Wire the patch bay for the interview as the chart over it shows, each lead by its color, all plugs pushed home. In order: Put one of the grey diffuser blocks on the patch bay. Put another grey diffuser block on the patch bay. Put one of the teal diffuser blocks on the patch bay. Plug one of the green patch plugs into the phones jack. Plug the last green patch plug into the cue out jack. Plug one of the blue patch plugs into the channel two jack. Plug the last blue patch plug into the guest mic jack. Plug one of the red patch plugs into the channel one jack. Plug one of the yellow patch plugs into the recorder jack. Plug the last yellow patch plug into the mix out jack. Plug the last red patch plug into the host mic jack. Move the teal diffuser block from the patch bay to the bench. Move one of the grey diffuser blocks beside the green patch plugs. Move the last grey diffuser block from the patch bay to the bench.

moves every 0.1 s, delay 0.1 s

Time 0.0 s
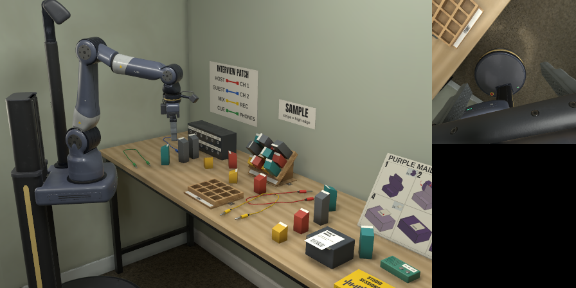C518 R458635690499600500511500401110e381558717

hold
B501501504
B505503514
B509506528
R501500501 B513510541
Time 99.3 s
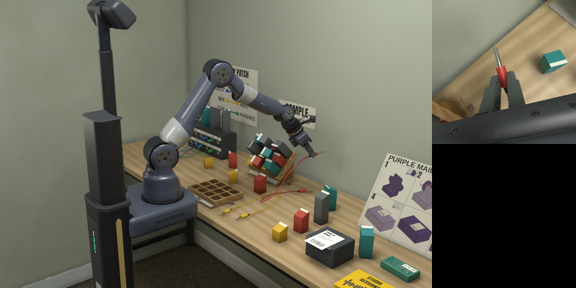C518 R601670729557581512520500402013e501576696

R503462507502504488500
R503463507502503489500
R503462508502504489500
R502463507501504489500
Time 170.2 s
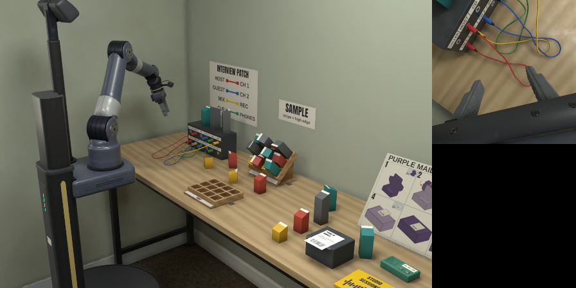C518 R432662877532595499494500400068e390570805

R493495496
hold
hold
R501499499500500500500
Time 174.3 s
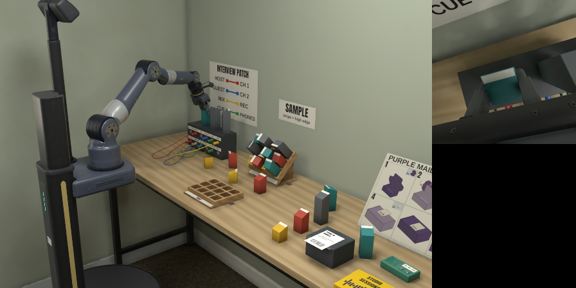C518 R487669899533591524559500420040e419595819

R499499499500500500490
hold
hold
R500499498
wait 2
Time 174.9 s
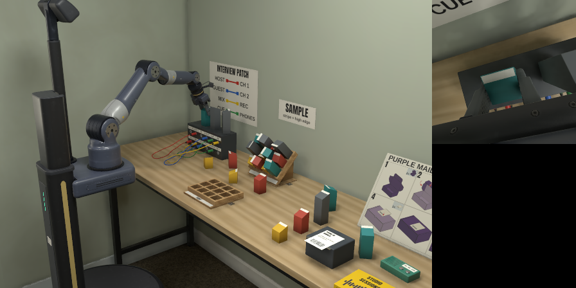C518 R486669899533591524559500420040e419595819

hold
R495489494
R489482487500502500500
R478489475500505500500
R469504464500506500500
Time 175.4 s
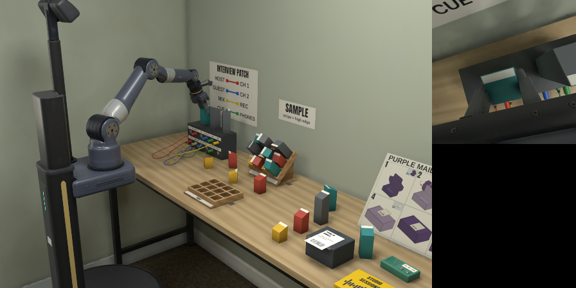C518 R484666897534591524559500419040e417590816

R464509459500507500500
R464509458500507501500
R464510459500507501500
R463511458499507501500
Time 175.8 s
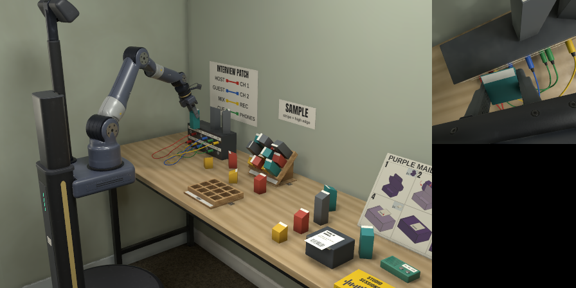C518 R471668883536591521551500414040e407576806

R463510459499507501500
R463510459500507500500
R463511458500507500500
R464510459500507501500
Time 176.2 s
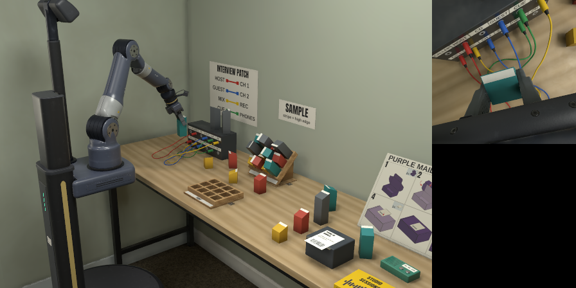C518 R453674862538591517540500409040e397567796

R464510458499508501500
R463511458499508500500
R464511459500507500500
R466513462500506501500
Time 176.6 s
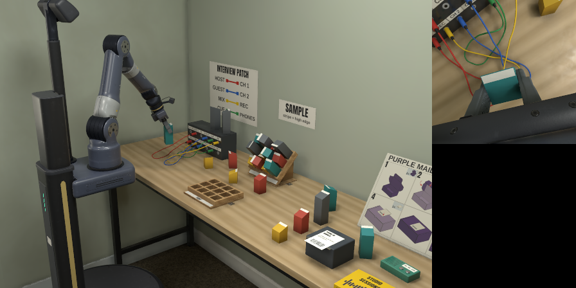C518 R437679844540591512530500405040e389562787

R479525475499504501500
R491538489
R499541498500501500500
R500537499
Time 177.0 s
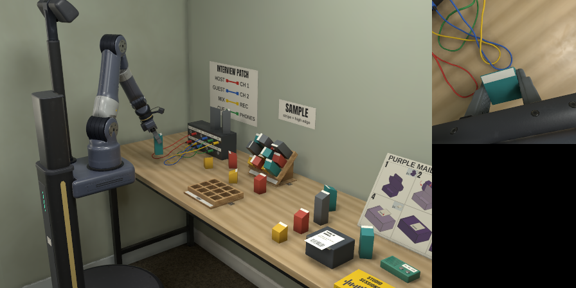C518 R427687833540591510524500403040e388563790

R500526499
R499516499
R500507499
hold
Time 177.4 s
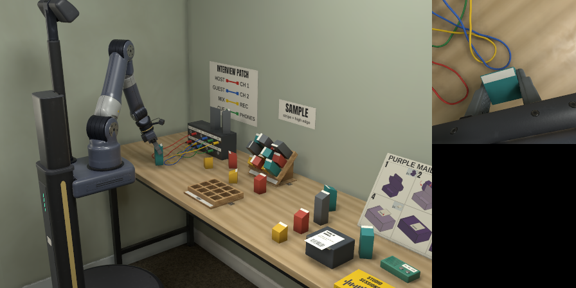C518 R427702834540591510524500403040e393569802

hold
R500499499
R500500499500500501515
hold
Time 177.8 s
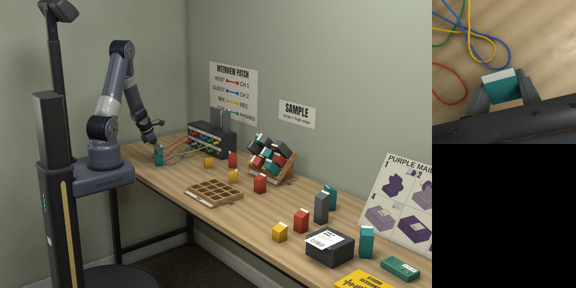C518 R427703833540591510524500403040e393569803

R500499499500500500500
hold
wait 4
R501500500
hold
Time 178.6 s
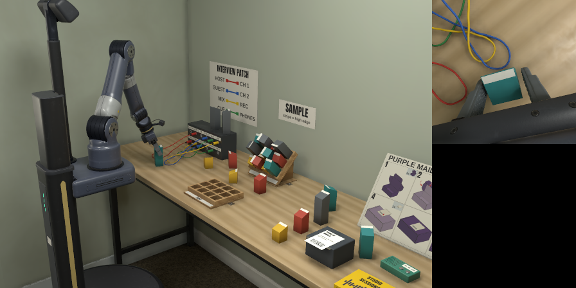C518 R427703833540591510524500403055e393569803

hold
R500500499
hold
R499498499500500500513
R495487498
R492474497
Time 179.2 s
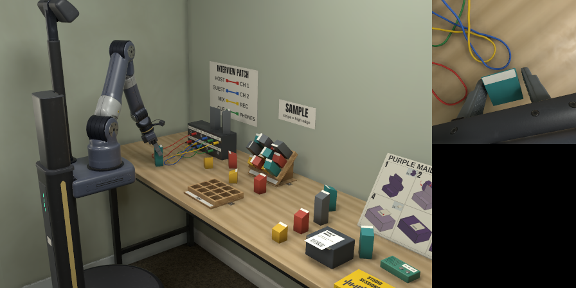C518 R427703834540591510524500403059e393569803

R496462501500499500500
R506457508500497500500
R522462516500495500500
R535470522500494500500
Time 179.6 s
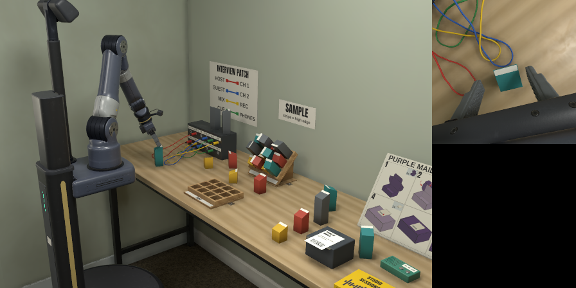C518 R426688835540591510526500403068e387562789

R541475525500494500500
R541476524500494500500
R542475525500494499500
R541475525500494499500
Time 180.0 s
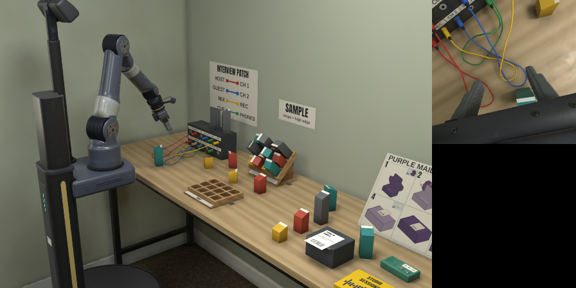C518 R443676845538592514534500406068e391562786

R541475525500494499500
R541475524500494499500
R541475524500493500500
R541475525501493500500
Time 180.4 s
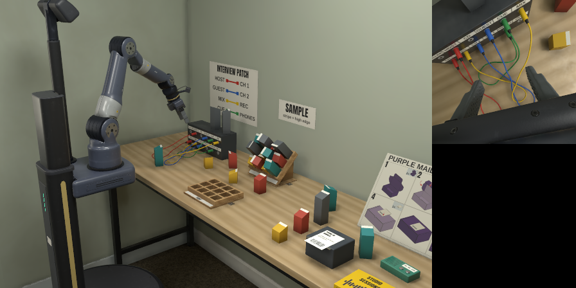C518 R461665857537591517542499409068e398565790

R540475524501494499500
R540475524500494499500
R539476524500494499500
R540476524501494499500
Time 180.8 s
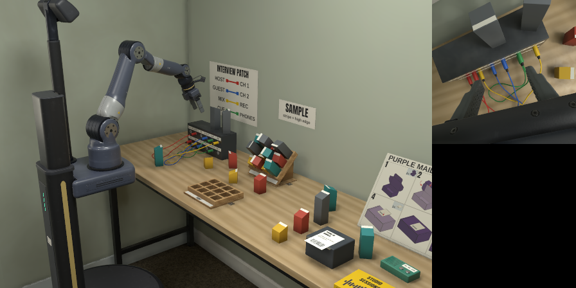C518 R477656866535591520550500413068e407570796

R540476523501494500500
R537480522500495500500
R524496515500497499500
R511512507501498499500
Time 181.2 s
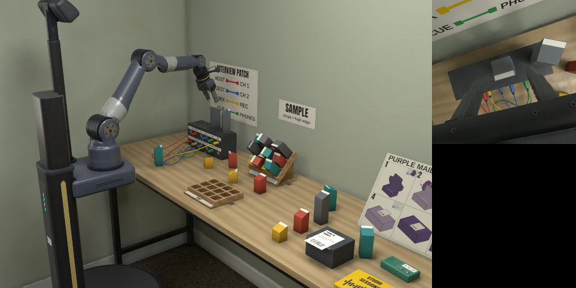C518 R496645879532592523559500419068e419582804

R504510501
R501503499
hold
hold
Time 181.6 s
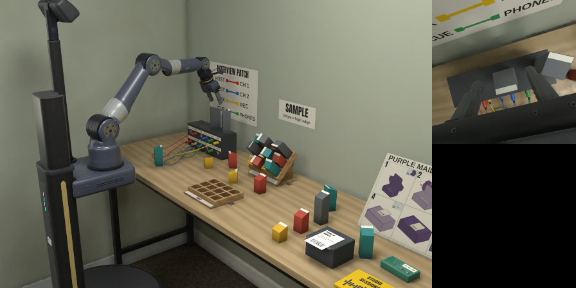C518 R499648881533591524560500420068e421585806

hold
hold
hold
R499499499
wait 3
R498508499
R498518500
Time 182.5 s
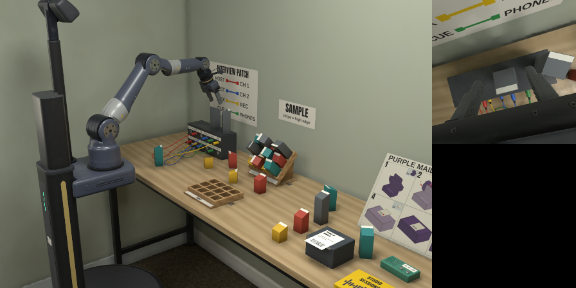C518 R499648881533591525560500420068e421585806

R499523500
R499524500
R499522499
R499517499
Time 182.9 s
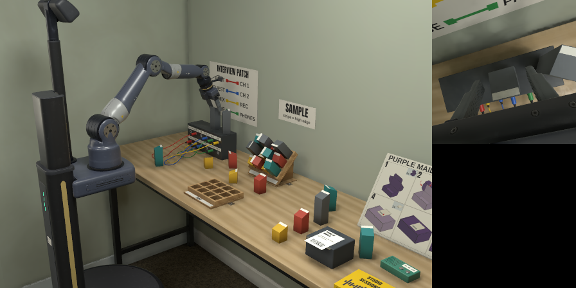C518 R499659881533591524560500420068e422586807

R499509498
hold
hold
R500499499
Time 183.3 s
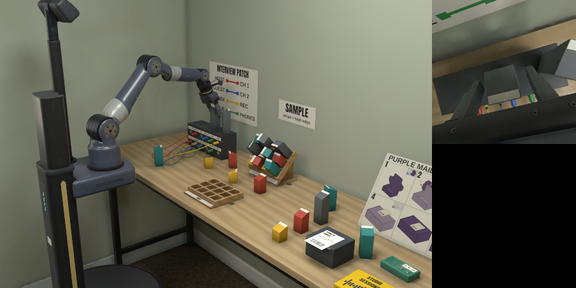C518 R499663881533591525560500420068e422587808

R500499499500500500460
R500499499500500500460
R500499499500500500460
R500499499500500500460
R499499499500500500460
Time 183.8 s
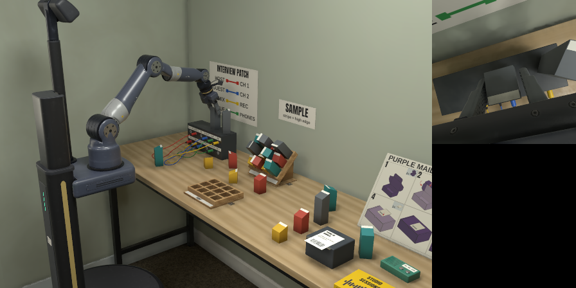C518 R499663881533591524560500420050e423587808

R499499499500500500490
R499499499500499500490
R500499499500499500490
hold
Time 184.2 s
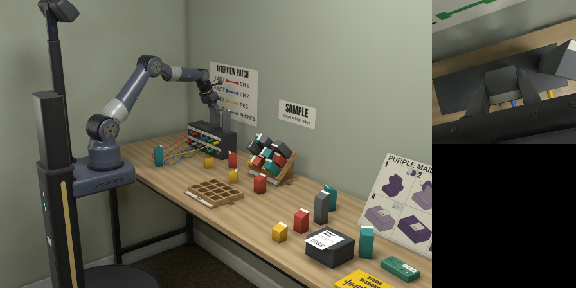C518 R499663881533591524561500420040e423587808

hold
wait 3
R499489498500503500500
R497482496500506500500
R495485493500511500500
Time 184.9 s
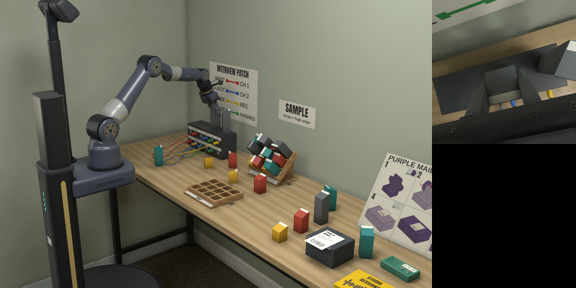C518 R499662881533591524559500419040e422587808

R493496492500515500500
R493501491500517500500
R493502490500518500500
R492502490500518500500
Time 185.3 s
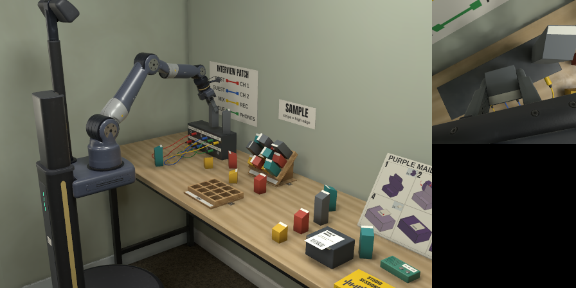C518 R496659878537591516541500409040e419584808

R492502491500517500500
R492502491500517500500
R492502490500518500500
R492502490500518500500
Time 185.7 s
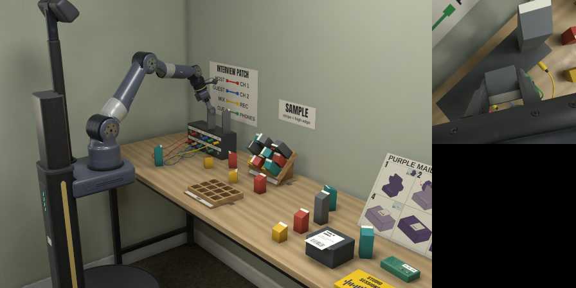C518 R493660874540591506515500401040e417584809

R492502490500517500500
R492502490500517500500
R491502490500518500500
R491502491500518500500
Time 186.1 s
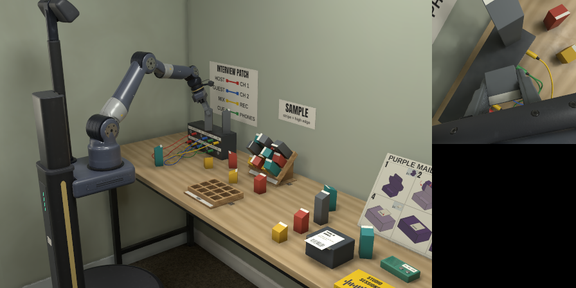C518 R490661871541591495488500401040e415584810

R491502491500517500500
R491502490500517500500
R492502490500518500500
R492502490500518500500
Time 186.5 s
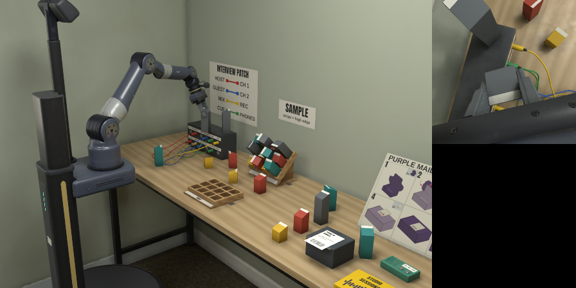C518 R486663867538591484462500408040e415585812

R491503490500517501500
R491502491500517500500
R490502491500518500500
R490502491500517500500
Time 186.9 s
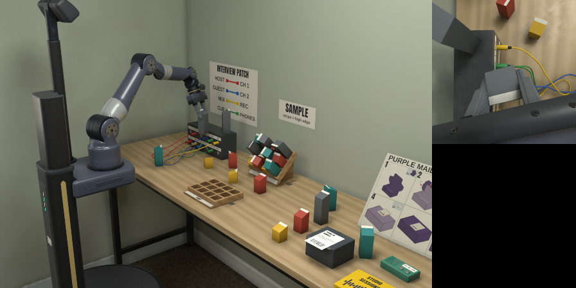C518 R482664863532591474438500422040e415586813

R491503491500516500500
R493507493500512500500
R496510495500508500500
R498507497
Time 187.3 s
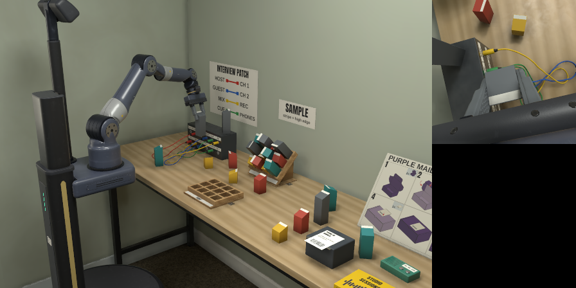C518 R479666860526591468422500438040e416588814

hold
hold
hold
R499508498
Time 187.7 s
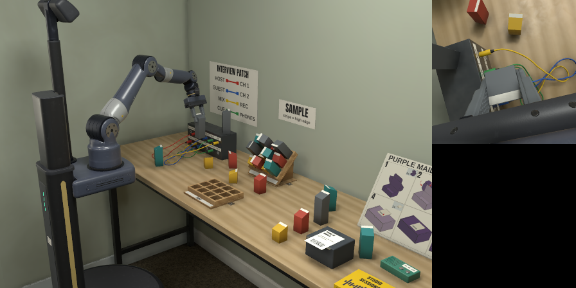C518 R478669860525591467420500441040e416588815

R498517497
R498522498
R499523499501500500500
R499524499
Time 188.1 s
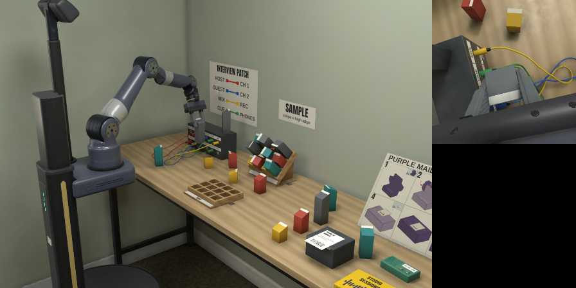C518 R478677859525591467420500440040e417590816

R499523499
R499524499
R499522499
R499522499
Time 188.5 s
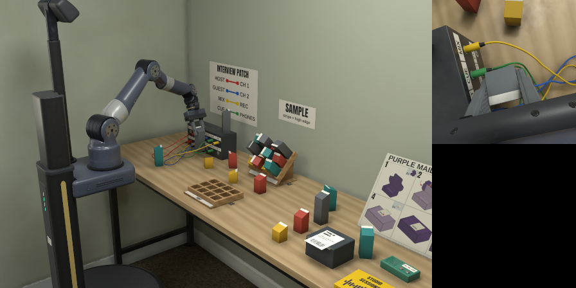C518 R478686860525591467420500440040e419594818

R500521499
R500516499
R500510499
hold
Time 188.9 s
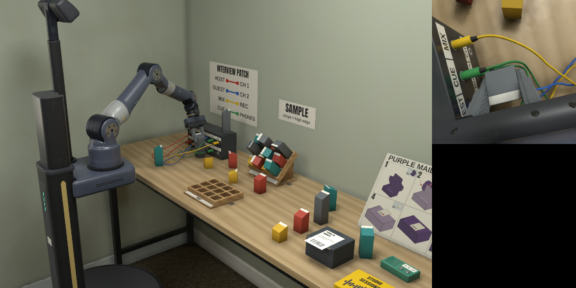C518 R478696860525591467420500440040e420598821

hold
R500501499500500500514
hold
hold
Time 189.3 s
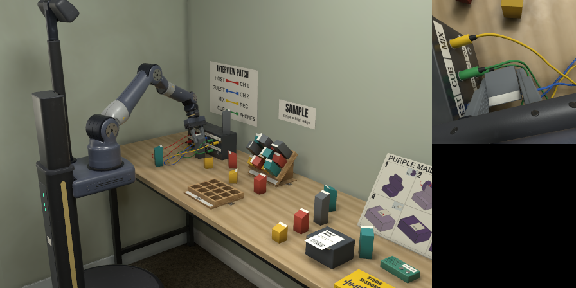C518 R478697860525591467420500440041e420599821

hold
hold
hold
hold
R496486503500500500514
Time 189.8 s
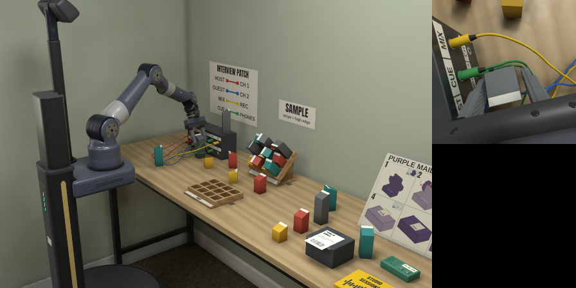C518 R478697860525591467420500440054e421599821

R494472507
R498460509501496500500
R505456507500491500500
R514457504500486500500
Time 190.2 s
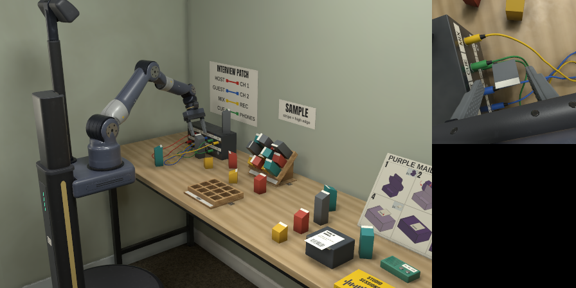C518 R477684863526591469422500437068e418595820

R521465500500483500500
R525469497500482500500
R524471496500482500500
R524470497500482500500
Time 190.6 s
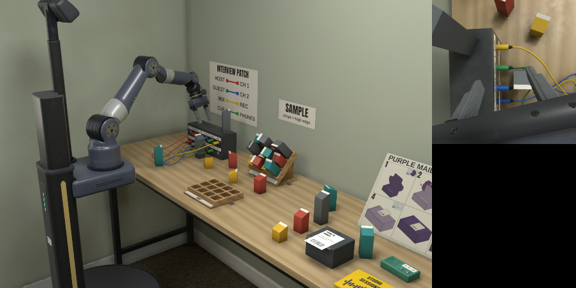C518 R486669864533591476441500419068e417589815

R524471497500483500500
R524471497500482499500
R524471497500482499500
R523471497500482500500
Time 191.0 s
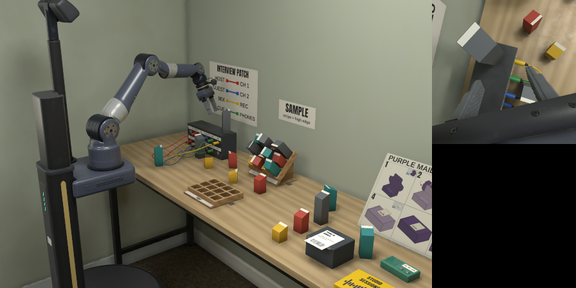C518 R497656863538591486466500406068e419586810

R524470497500482500500
R524470497500482500500
R523473498500482499500
R521486498501484499500
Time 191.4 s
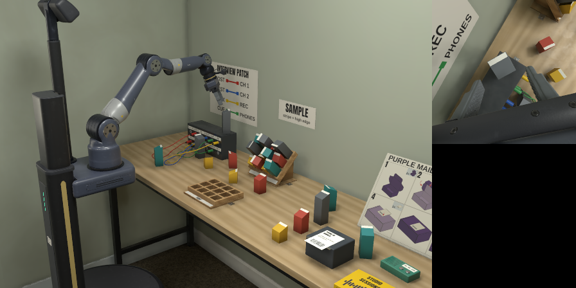C518 R508643862540591496493499400068e423585806

R518501498501486500500
R511514498500491500500
R504520498
R499514499
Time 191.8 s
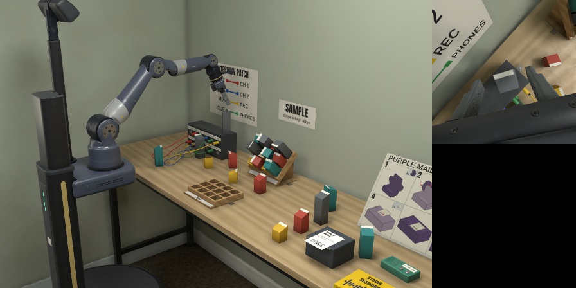C518 R514646862540591504510500401068e427587804

hold
hold
hold
R499509500500499500500
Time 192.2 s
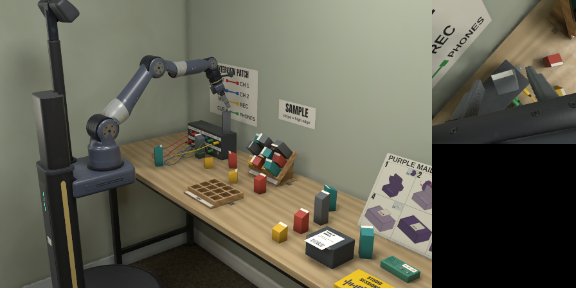C518 R514648862541591504510500401068e427587804

R499520502
R499526501500499500500
R500526500
R500523499
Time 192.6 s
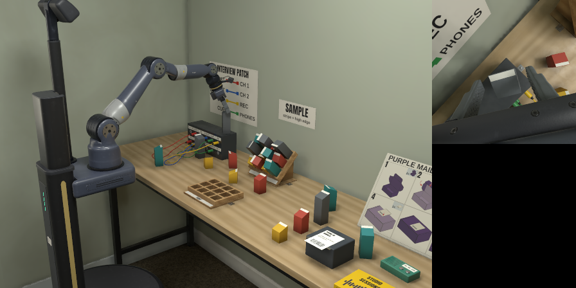C518 R514657863541591504512500401068e427589805

R499519499
R499510499
hold
hold
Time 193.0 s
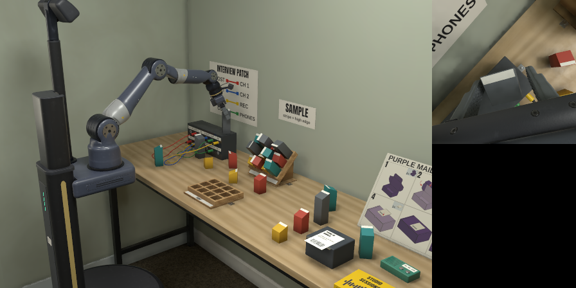C518 R514664863541591504512500401068e428590806

hold
R500498499500500500460
R500499499500500500460
R499499499500500500460
R499499499500500500460
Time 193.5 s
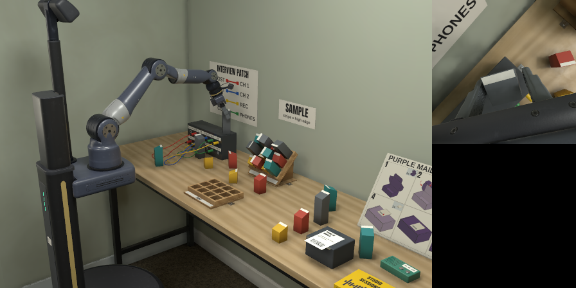C518 R514664863541591504512500401053e428590806

R499499499501500500460
R500499499501500500490
R500499499500500500490
R500500499500500500490
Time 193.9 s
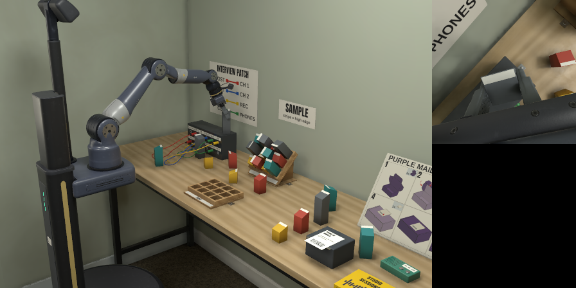C518 R514664863540591505512500401040e428590806

hold
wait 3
R497490498500497500500
R494481497500493500500
R489483495500488500500
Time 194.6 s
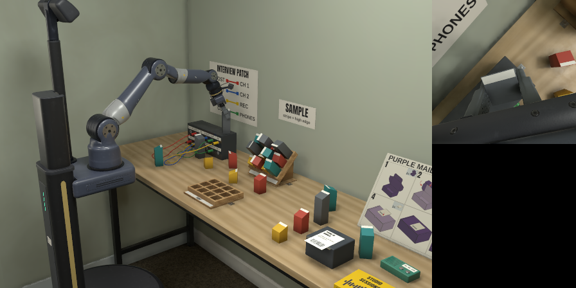C518 R514663863540591505513500401040e428590805

R485494493500484500500
R483499493500482500500
R483499492500482500500
R484500492500482500500
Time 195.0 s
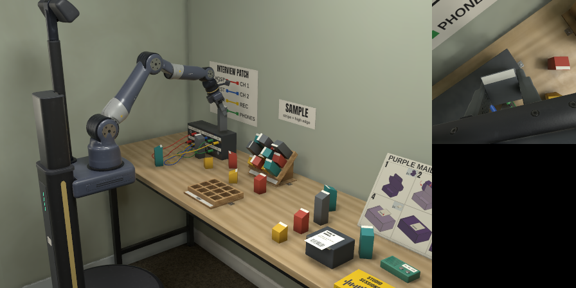C518 R508659860538591514535500406040e423582800

R483500493500481500500
R483500493500481500500
R483500492501482500500
R482500492500482500500
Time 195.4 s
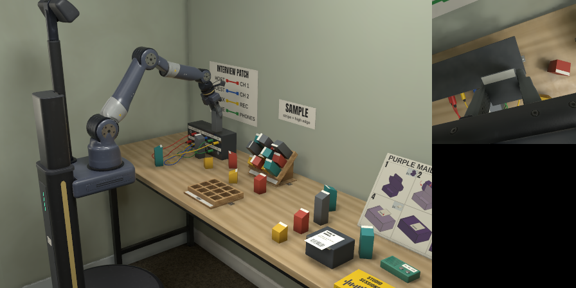C518 R501660858533591524561500420040e419576794

R482500493500482500500
R482500493500481500500
R483500492500481500500
R483500492500482500500
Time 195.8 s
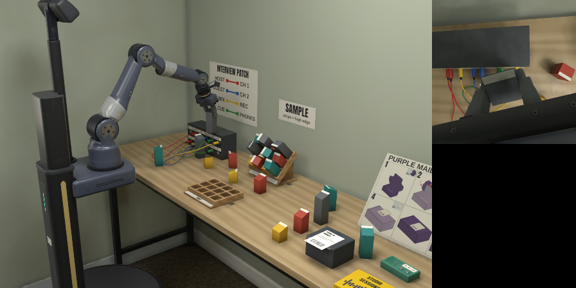C518 R493660855524591533580500441040e417572790

R482501491500482500500
R481500492500481500500
R482500492500481500500
R482501491500481500500
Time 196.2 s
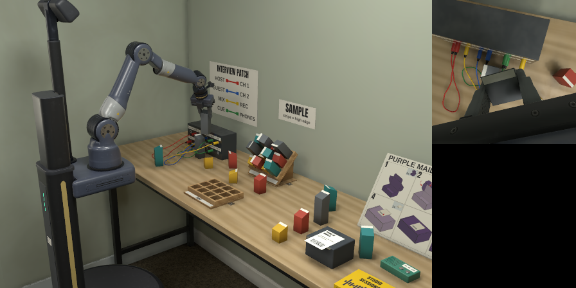C518 R485661852514591539594500466040e414570786

R482500491500482500500
R482500492499482500500
R482501492499481500500
R482501491500481500500
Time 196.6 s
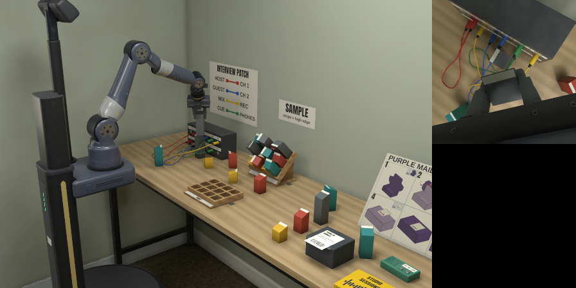C518 R477661848503591541600500493040e413568784

R482500490500481500500
R482500491500481500500
R482501491500482500500
R482501491500482500500
